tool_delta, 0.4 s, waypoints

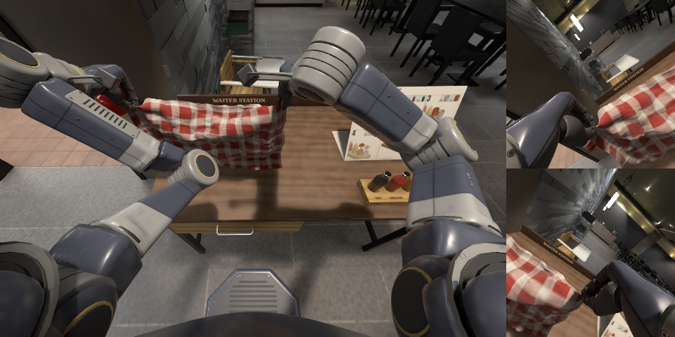R 79 281 406, 0 96 29, 1 -29 96, 0, tips 14 39 124, 24 47 125, 6 48 124, -10 43 56, -22 42 51. L -308 286 406, 0 96 29, -1 29 -96, 0, tips 11 -39 124, 18 -50 125, 5 -51 125, -10 -43 56, -22 -42 51. Base. Head 0 54. Camera 1451, 0 82 58, 100 0 0

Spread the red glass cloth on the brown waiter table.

R500496496499500500500t504531485i494486493m499487492r500500500l500500500 L500504496501500500500t507468485i502514494m499515492r500500500l501501500 B499500500
